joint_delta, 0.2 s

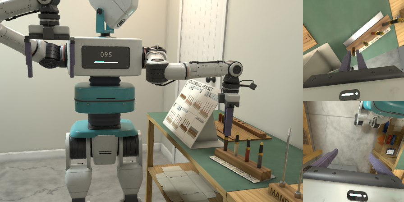R joints 126 49 -90 113 -57 105 -112, 350 -200 350, 0 0 -100, 0 100 0, 128. L joints 84 -15 87 108 -85 -93 163, 359 480 120, 0 0 -100, 97 -25 0, 21. Torso joints 390. Base. Camera 1437 -66 486, -96 20 -21, 20 98 3

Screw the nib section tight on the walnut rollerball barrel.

L500500500500500500501479 B500500500
